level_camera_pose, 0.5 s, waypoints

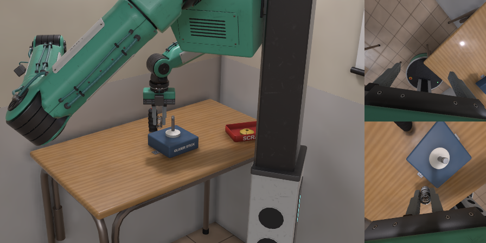R -77 734 1646, -1 100 0, 100 1 4, 21. L -347 576 1292, 0 100 0, 31 0 95, 110. Base. Camera 869, 0 41 91, 100 -1 0
R481684662499600500600501504021 L413644573500600500531500595110 B500500500

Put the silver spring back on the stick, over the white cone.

R493677677499600500594501535018
